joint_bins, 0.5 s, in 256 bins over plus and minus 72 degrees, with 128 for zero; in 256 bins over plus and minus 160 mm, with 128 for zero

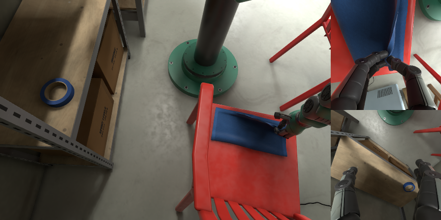R joints -21 9 -4 24 8 19 -88, 533 0 910, 0 0 -100, -30 95 0, 126, tips 0 -75 146, 12 74 147, -12 74 147. L joints 64 24 29 23 -71 8 -2, 32 685 485, -7 -7 -99, -65 -75 10, 0, tips 0 9 146, 12 -3 147, -12 -4 147. Camera 567 764 1226, -13 -38 -91, -95 31 1

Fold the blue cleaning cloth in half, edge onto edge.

128 128 128 128 128 128 128 255 128 128 128 128 128 128 128 128 128 134 130 129 129 103 124 155 0 128 129 128 128 128 128 128 128 128
